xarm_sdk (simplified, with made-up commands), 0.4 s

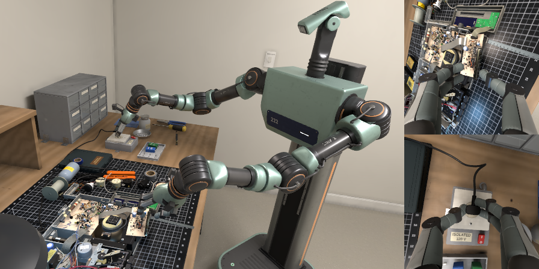R 538 -637 72, 29 -39 -88, -58 -80 16, 13, tips 0 -14 143, 12 13 144, -12 19 146. L 693 -26 102, 19 -53 -83, -80 41 -45, 28, tips 0 23 145, 12 -22 146, -12 -22 146. Camera 1020 544 668, -59 -69 -42, -79 61 10
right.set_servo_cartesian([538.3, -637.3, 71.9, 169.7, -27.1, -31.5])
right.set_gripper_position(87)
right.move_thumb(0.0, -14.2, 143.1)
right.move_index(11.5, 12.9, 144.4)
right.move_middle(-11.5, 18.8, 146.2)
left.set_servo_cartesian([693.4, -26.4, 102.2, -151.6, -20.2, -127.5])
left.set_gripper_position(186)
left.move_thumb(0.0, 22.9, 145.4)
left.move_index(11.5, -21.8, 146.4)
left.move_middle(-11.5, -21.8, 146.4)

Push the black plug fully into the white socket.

right.set_servo_cartesian([536.4, -638.1, 51.6, 169.5, -27.0, -31.5])
right.set_gripper_position(0)
right.move_thumb(0.0, 21.9, 119.1)
right.move_index(11.5, -13.2, 131.4)
right.move_middle(-11.5, -20.2, 121.2)
left.set_servo_cartesian([693.0, -27.1, 102.6, -151.6, -20.2, -127.6])
left.set_gripper_position(188)
left.move_thumb(0.0, 22.9, 145.8)
left.move_index(11.5, -21.6, 146.1)
left.move_middle(-11.5, -21.6, 146.1)
